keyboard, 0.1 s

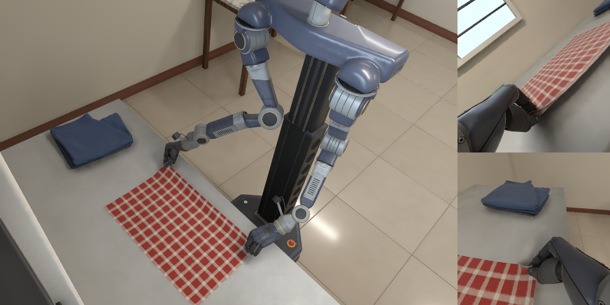R -157 1255 1043, -34 80 -49, -60 21 77, 0, tips 13 42 124, 17 51 125, 4 51 125, -12 47 122, -27 49 109. L 201 1263 667, -35 92 -16, 84 38 39, 0, tips 14 -40 125, 20 -51 126, 5 -50 126, -13 -47 121, -28 -49 109. Base. Camera 1293, 7 74 67, 100 -10 0

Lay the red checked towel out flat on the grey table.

R> w1 thumb -1 -8 3 index 0 6 2 middle 0 5 1 ring -1 5 1 little -2 4 1 L> d1 w1 thumb -1 8 3 index 1 -7 3 middle 0 -5 2 ring -1 -5 2 little -2 -4 1
